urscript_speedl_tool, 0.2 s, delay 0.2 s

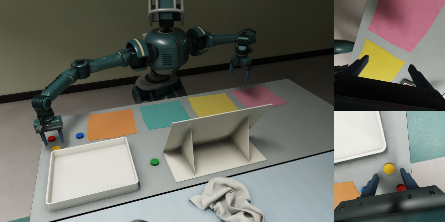R -543 755 969, 0 100 0, -95 0 -30, 60. L 395 637 1386, 0 100 1, 52 1 -85, 110. Base. Camera 807, -1 53 85, 100 2 0

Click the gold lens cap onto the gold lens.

speedl(in_tool([0.004, 0.003, 0.065, -0.02, -0.01, 0.00]), a=5) # right
rq_move(135) # right
speedl(in_tool([0.000, 0.000, 0.000, 0.00, 0.00, 0.00]), a=5) # left
rq_move(0) # left
set_base([0.000, 0.000, 0.00])
